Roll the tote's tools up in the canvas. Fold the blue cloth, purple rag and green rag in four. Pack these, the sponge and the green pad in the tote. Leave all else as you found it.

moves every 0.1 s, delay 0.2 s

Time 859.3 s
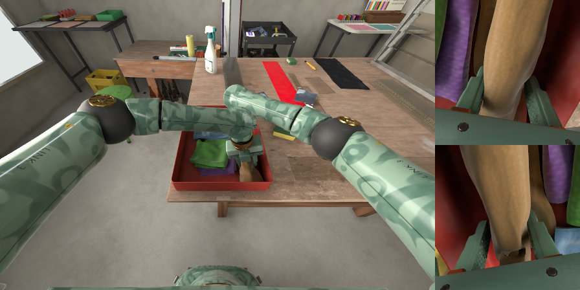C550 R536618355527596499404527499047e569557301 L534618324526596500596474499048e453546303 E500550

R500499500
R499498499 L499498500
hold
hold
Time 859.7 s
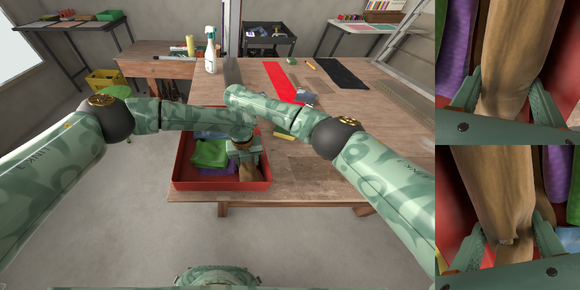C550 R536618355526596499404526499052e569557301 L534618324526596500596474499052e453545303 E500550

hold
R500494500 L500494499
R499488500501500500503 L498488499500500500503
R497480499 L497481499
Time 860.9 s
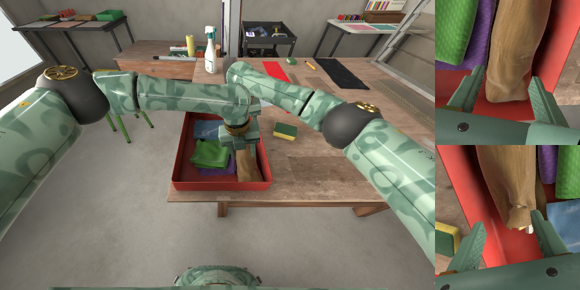C550 R535602356521598500402521499055e572549302 L525599322521598500598479494055e445532304 E500550

R502490504500500505500 L479482494500505505500
R502490504500501505500 L479482494500505506500
R503490504501501505500 L479483495501505506500
R503492505501500505500 L478485495501506505500
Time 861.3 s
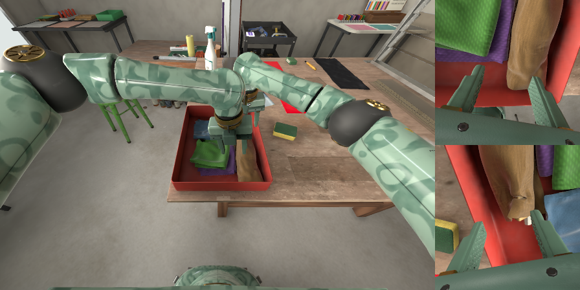C550 R536598357515599500401515499055e574548302 L517593321515599500598485488055e441527303 E500550

R502493505502500504500 L476487496500508504500
R501495505502500503500 L474489498500510504500
R500495505503500502500 L474491499500511503500
R501496505503500502500 L474493499500512503500
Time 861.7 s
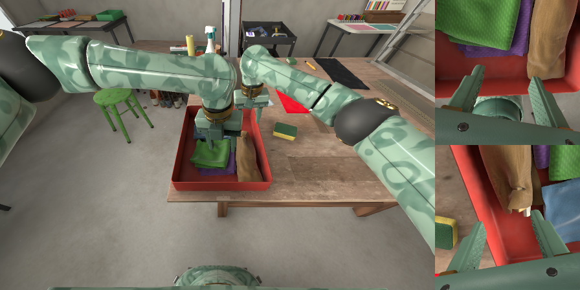C550 R537595360508600502400508500055e577547302 L506587319508600500597492476055e433521301 E500550

R501496505503500502500 L473494500501512503497
R501497505503500502500 L473494500501512502500
R500497505504500502500 L473493500500512502500
R500497505504500502500 L473494499500512503500
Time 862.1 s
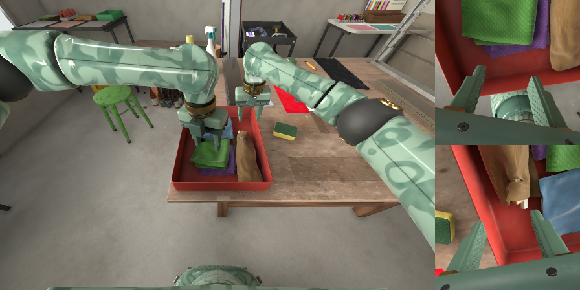C550 R537594362505600506400505501055e578547302 L497584319505600500592495462052e426520300 E500550

R501497505504500502500 L473494500500512503500
R501498505503499502500 L473494500501512503500
R500498505503499502500 L474493500501512502500
R500498504503500502500 L479494499500510502500
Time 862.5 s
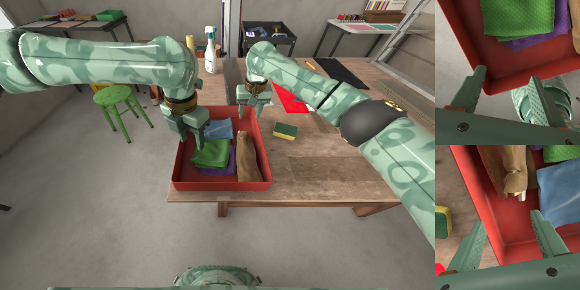C550 R537593364503599511400503501055e580547302 L485582319503600500584498446052e417520297 E500550

R501498503 L485496499500507502500
R501499502501500501500 L492498499
R500499500 L497499500
hold
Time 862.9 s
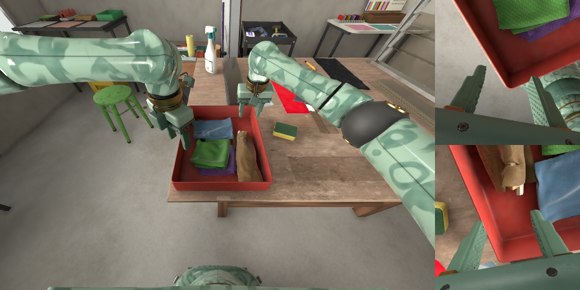C550 R538592366500599514400500500055e581548301 L478580319500600500577500436052e410520294 E500550

hold
hold
R500498499 L500499499
Re502500502 Le499502501
Re503502504 L500498499e499503501
